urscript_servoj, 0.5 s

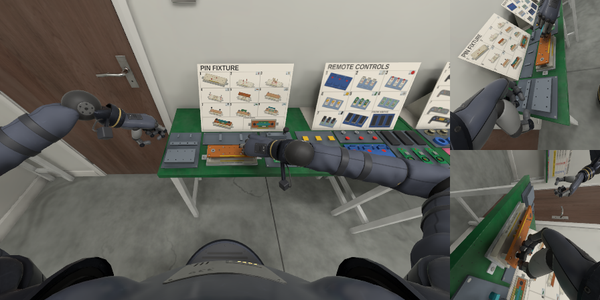R joints 62 56 -84 127 29 -41 -10, 505 -109 873, 70 -7 -71, 10 99 0, 18, tips 15 33 123, 24 65 125, 6 66 125, -10 40 59, -21 40 53. L joints 62 70 -61 111 94 -60 -19, 493 262 925, 0 0 -100, -58 81 -1, 11, tips 18 -28 106, 17 -66 108, 7 -43 74, -10 -40 66, -21 -39 59. Torso joints 643. Base. Head 0 52. Camera 125 0 1347, 62 0 -79, 0 -100 0
servoj([1.0883, 0.9706, -1.4621, 2.2124, 0.5014, -0.7199, -0.1687]) # right
rq_move(208) # right
set_thumb([0.015, 0.033, 0.123]) # right
set_index([0.024, 0.065, 0.125]) # right
set_middle([0.006, 0.066, 0.125]) # right
set_ring([-0.010, 0.040, 0.059]) # right
set_little([-0.021, 0.040, 0.053]) # right
servoj([1.0829, 1.2277, -1.0630, 1.9347, 1.6399, -1.0458, -0.3354]) # left
rq_move(225) # left
set_thumb([0.018, -0.028, 0.106]) # left
set_index([0.017, -0.066, 0.108]) # left
set_middle([0.007, -0.043, 0.074]) # left
set_ring([-0.010, -0.040, 0.066]) # left
set_little([-0.021, -0.039, 0.059]) # left
set_torso([0.643])
set_base([0.000, 0.000, 0.0000])
set_head([0.0001, 0.9079])

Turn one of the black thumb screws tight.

servoj([0.9753, 0.8135, -1.3721, 2.2555, 0.2361, -1.1464, 0.1413]) # right
rq_move(250) # right
set_thumb([0.020, 0.065, 0.109]) # right
set_index([0.021, 0.047, 0.119]) # right
set_middle([0.006, 0.052, 0.119]) # right
set_ring([-0.011, 0.042, 0.056]) # right
set_little([-0.021, 0.041, 0.051]) # right
servoj([1.0831, 1.2276, -1.0631, 1.9357, 1.6389, -1.0459, -0.3340]) # left
rq_move(224) # left
set_thumb([0.017, -0.028, 0.106]) # left
set_base([0.000, 0.000, -0.0003])
set_head([-0.0024, 0.9076])
